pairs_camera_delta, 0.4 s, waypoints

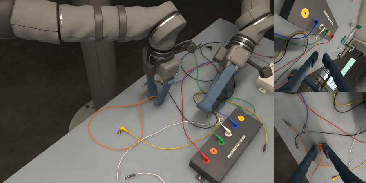R 56 15 754, -2 67 74, 58 61 -54, 14. L 175 37 653, -52 86 1, -10 -5 -99, 14. Camera 594, 0 -66 -75

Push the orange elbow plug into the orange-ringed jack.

R: position x=-7 y=+5 z=-2 rotation rx=+0.0 ry=-0.1 rz=+0.0 grip=-5 | L: position x=+0 y=+0 z=+0
